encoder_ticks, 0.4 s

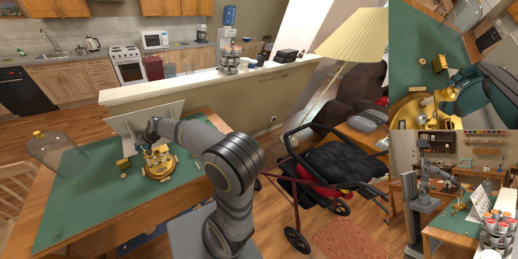R joints -13 5 7 111 28 35 -48, 447 203 163, -1 -2 -100, 66 75 -2, 28, tips 13 19 104, 20 59 105, 5 60 105. Torso joints 531. Base. Camera 16 129 659, 68 -27 -68, -37 -93 0
1895,2103,2123,3316,2370,2445,1499,28,13,19,104,20,59,105,5,60,105,531,0,0,2048

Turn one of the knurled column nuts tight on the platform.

1982,2335,2172,3013,2430,2891,895,26,13,21,104,20,57,105,5,57,105,532,0,0,2048
